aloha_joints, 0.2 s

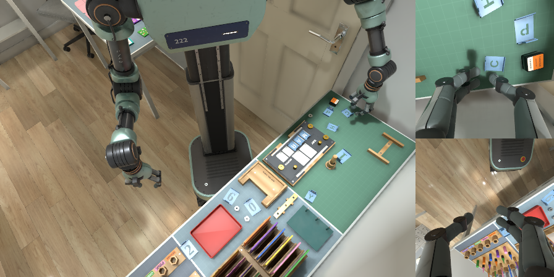R joints -5 11 114 12 -109 -85, 381 -279 203, 0 0 -100, 0 100 0, 41, tips 0 -30 145, 12 28 147, -12 28 147. L joints -46 57 69 80 -36 -8, 113 624 45, 1 0 -100, -92 -38 -1, 15, tips 0 16 146, 12 -16 147, -12 -16 147. Torso joints 910. Base. Camera 738 -23 1069, -50 -2 -87, 12 99 -10
[-0.797, 0.995, 1.211, 1.404, -0.632, -0.135, 0.12, 0.000, 0.016, 0.146, 0.012, -0.016, 0.147, -0.012, -0.016, 0.147, -0.087, 0.195, 1.991, 0.205, -1.897, -1.487, 0.32, 0.000, -0.030, 0.145, 0.012, 0.028, 0.147, -0.012, 0.028, 0.147, 0.910, 0.000, 0.000, 0.000]

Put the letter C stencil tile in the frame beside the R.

[-0.769, 0.967, 1.223, 1.327, -0.655, -0.082, 0.12, 0.000, 0.017, 0.146, 0.012, -0.016, 0.147, -0.012, -0.016, 0.147, -0.087, 0.196, 1.990, 0.205, -1.897, -1.487, 0.33, 0.000, -0.029, 0.146, 0.012, 0.029, 0.147, -0.012, 0.029, 0.147, 0.910, 0.000, 0.000, 0.000]
